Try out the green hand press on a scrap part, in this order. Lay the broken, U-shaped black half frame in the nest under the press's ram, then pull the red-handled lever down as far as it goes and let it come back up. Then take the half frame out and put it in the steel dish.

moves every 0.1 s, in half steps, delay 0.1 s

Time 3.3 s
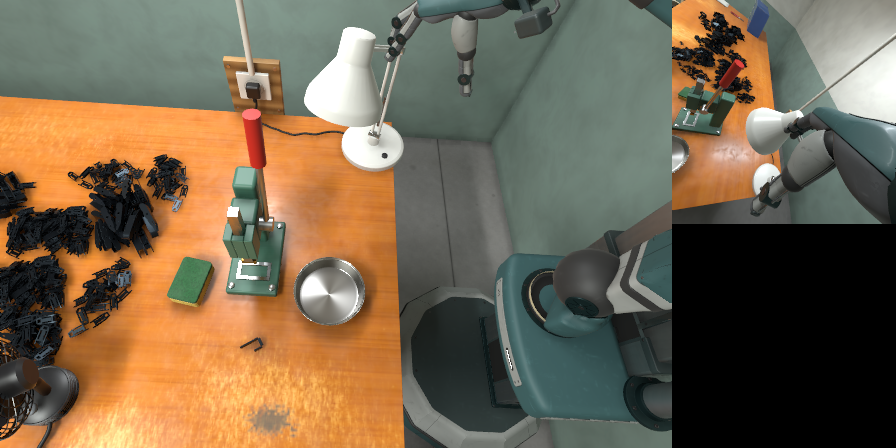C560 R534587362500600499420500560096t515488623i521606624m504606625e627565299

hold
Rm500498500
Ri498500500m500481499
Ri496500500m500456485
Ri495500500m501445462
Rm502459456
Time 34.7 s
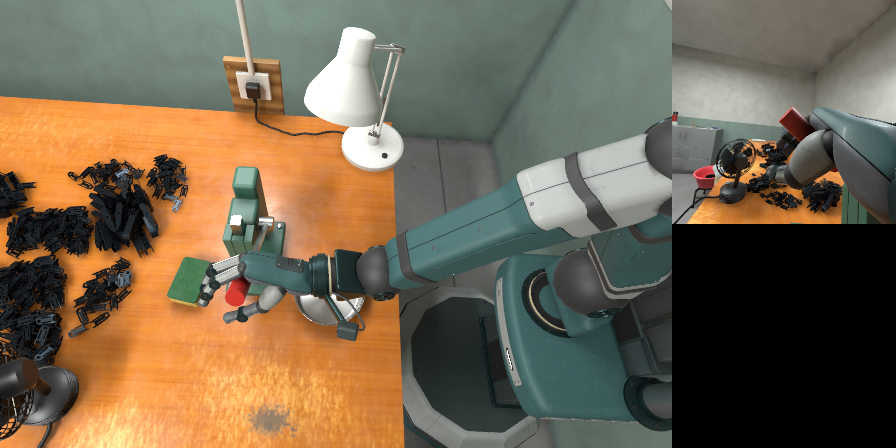C560 R462637291424553462435435540027t515526624i521569626m504567625e584569306

R499552480530494503500
R500554482530494503500i500498500
R500554487530496503500
R500554491530496503500
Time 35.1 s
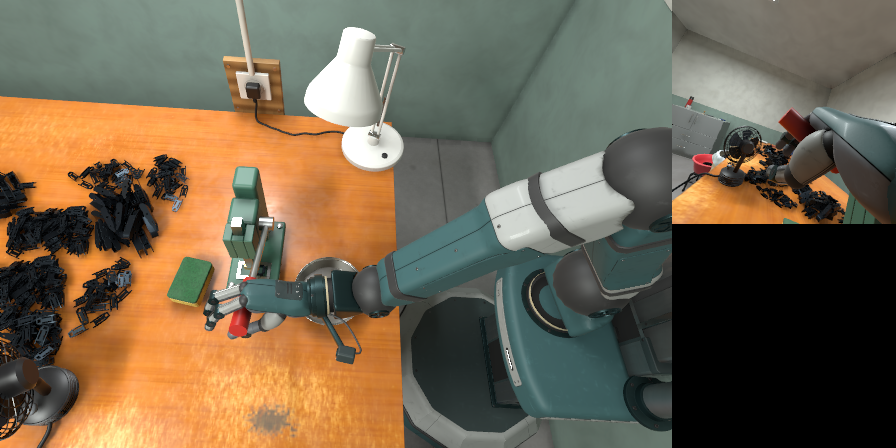C560 R462649287424559472435427521026t515526624i521567626m504567625e576572305

R499556494531496504500
R498556496531498504500
R500554500530498503500
R502550504526498503500
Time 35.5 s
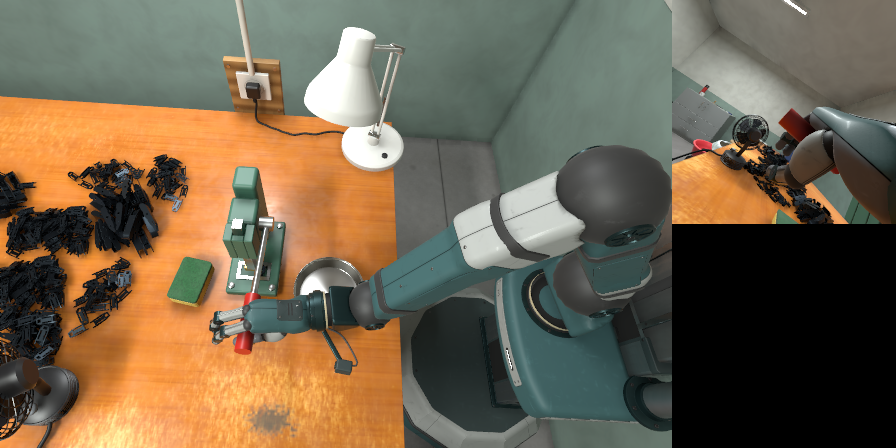C560 R462661286423562485437423501026t515526624i521567625m504567625e568577303

R500538504521500503500
R498526505517500503500
R500520504513500503500
R500520504510500502500i500501500
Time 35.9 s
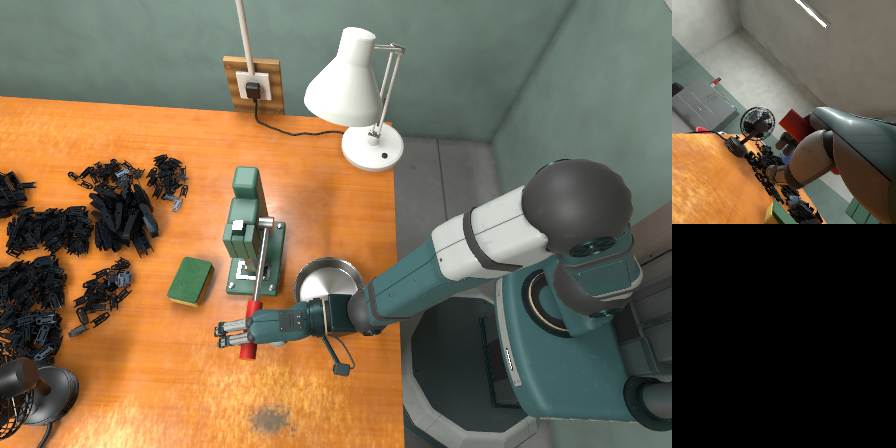C560 R462670287422563495438423488026t515526624i521567625m504567625e562581302

R500520504510500502500
R500518504512500501500
R500520504512500501500
R500518504510500502500i500499500
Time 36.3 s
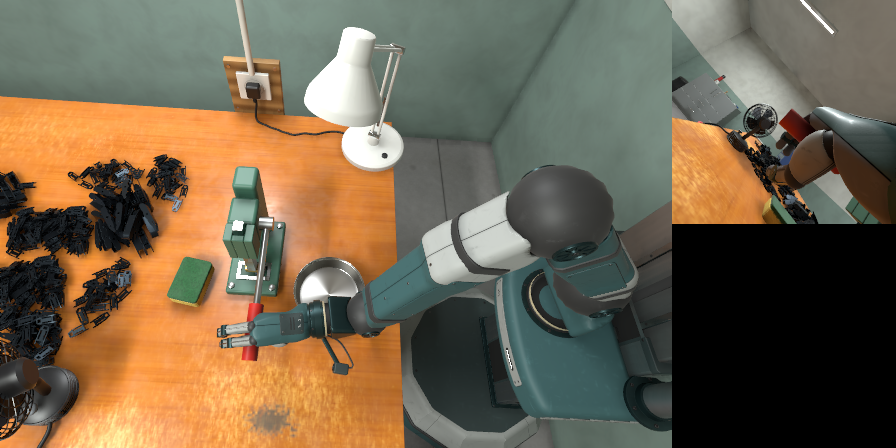C560 R461674288422562500439423481026t515526624i521568625m504567625e559583302

hold
R501504502
hold
hold
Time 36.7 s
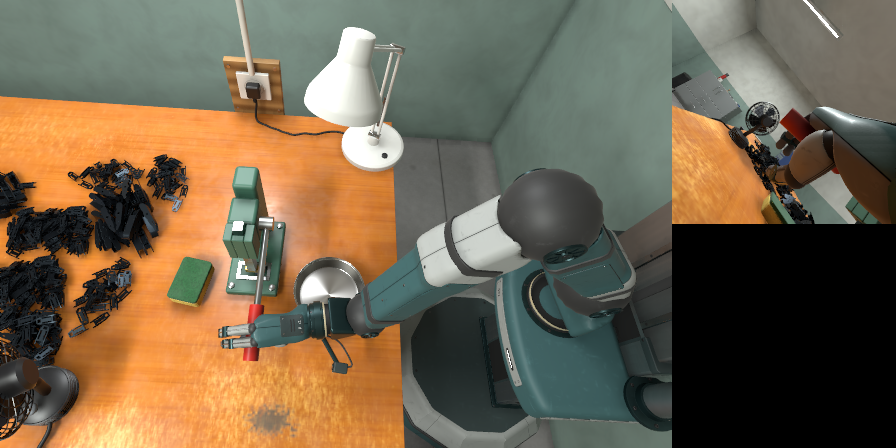C560 R461676289422562503439424478027t515526624i521568625m504567625e558585302

R501506502503500501500i500498500
R501508502
R501512502503500501500
R501514502503500501500
hold
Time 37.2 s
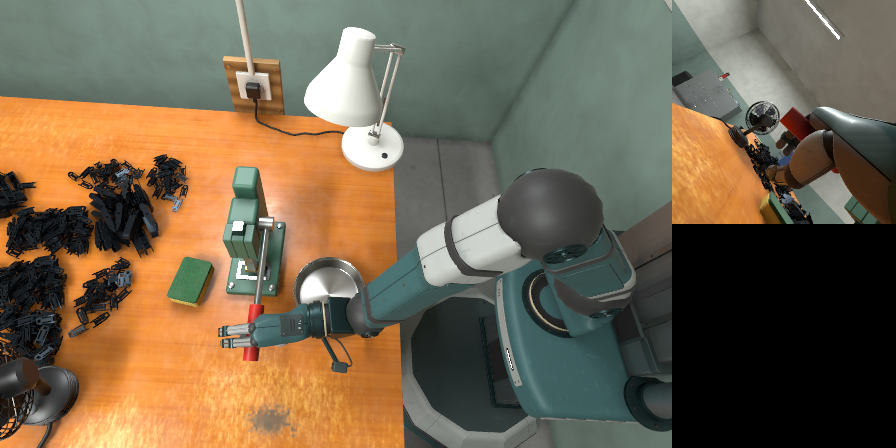C560 R461676290421562504439424477027t515526624i521569626m504567625e558585302

Ri499496499
R503512496
Ri500495499
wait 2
R504500494494500501500t500488500i500510500m500513500
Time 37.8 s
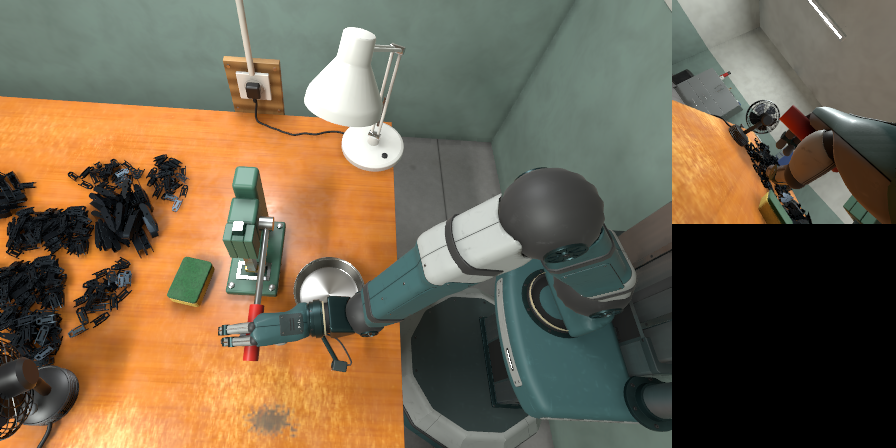C560 R461676290422562505439425476027t515526624i521568625m504567625e558585302

R503486492485500501500t500476500i499525500m500525500
R503464487477500503500t501469500i499541497m500534500
R502450486471500501500t501475499i499538493m500526500
R501446488470500499500t500483498i499525492m500515499
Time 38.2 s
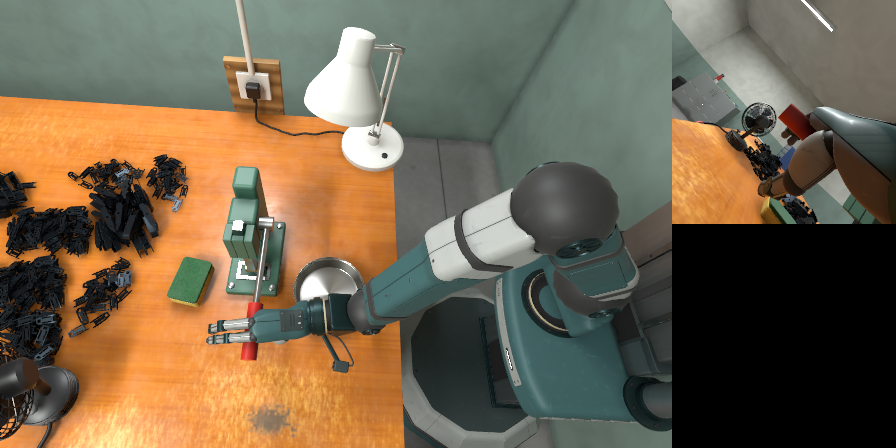C560 R462671289422563497438423486084t515500625i520602625m504597626e560582303

R500448491470500497500i500512493m500506499
R501448493470500497500i500506496
R502448495470502497500i501502498
R500448500470502497500i501500500
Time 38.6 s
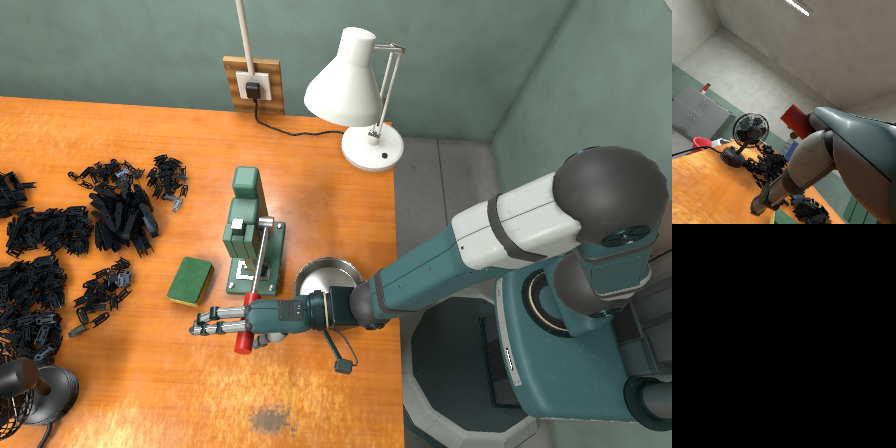C560 R462659286424562483436423504096t515488623i520616620m504606625e568577303

R501446506470502497500i501498500
R501446511472504498500i501498501
R500448513472504498500i501497501
R500450518470504497500i501498500
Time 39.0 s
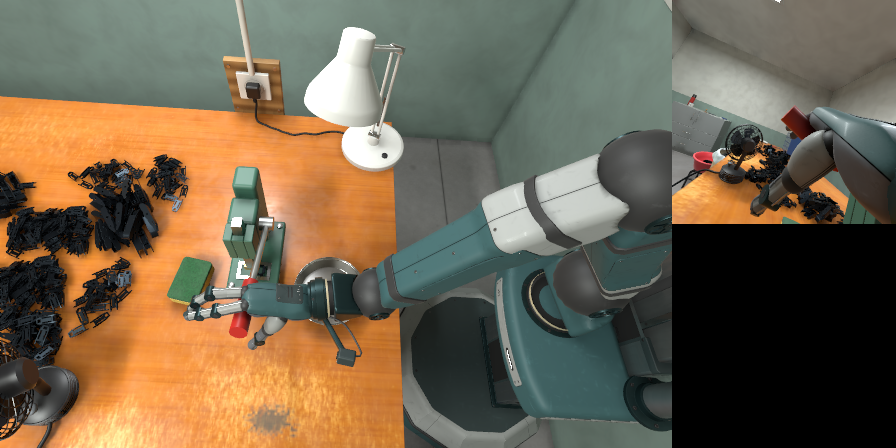C560 R462647287425559471435428523096t515488623i521610622m504606625e576572305

R501450520470506497500i501499500
R501450524472506498500i501501499
R502452526472506498500i500502499
R501454529470506499500
